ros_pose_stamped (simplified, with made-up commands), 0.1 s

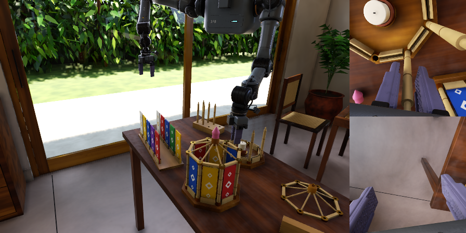R 310 -435 303, 0 0 -100, 0 100 0, 94. L 509 308 131, 0 0 -100, 71 71 0, 25. Base. Camera 1378 627 600, -74 -56 -38, -61 79 1
right_pose: {position: {x: 0.3103, y: -0.4350, z: 0.3030}, orientation: {x: 0.000, y: 1.000, z: 0.000, w: 0.000}}
right_gripper: {position: 0.0940}
left_pose: {position: {x: 0.5092, y: 0.3082, z: 0.1311}, orientation: {x: 0.383, y: 0.924, z: -0.001, w: 0.002}}
left_gripper: {position: 0.0250}
base: {forward: 0.0000, left: 0.0000, turn_left: 0.000}

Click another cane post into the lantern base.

right_pose: {position: {x: 0.3102, y: -0.4350, z: 0.3030}, orientation: {x: 0.000, y: 1.000, z: 0.000, w: 0.000}}
left_pose: {position: {x: 0.5091, y: 0.3082, z: 0.1374}, orientation: {x: 0.383, y: 0.924, z: -0.001, w: 0.002}}
